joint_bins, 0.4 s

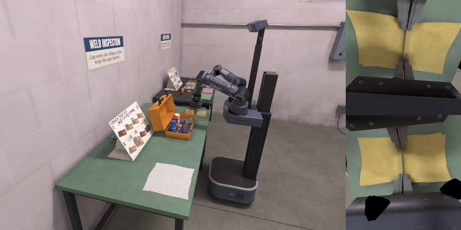R joints 44 64 39 101 -59 39 -62, 452 -188 16, 0 37 -93, 100 2 0, 2. L joints -16 77 21 83 -56 42 -19, 450 -100 15, 0 -10 -99, -100 -1 0, 2. Torso joints 594. Base. Camera 215 1754 804, 23 -89 -40, -97 -26 2

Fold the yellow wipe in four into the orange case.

128 123 131 131 131 130 129 7 128 123 130 131 130 130 128 8 128 128 128 128
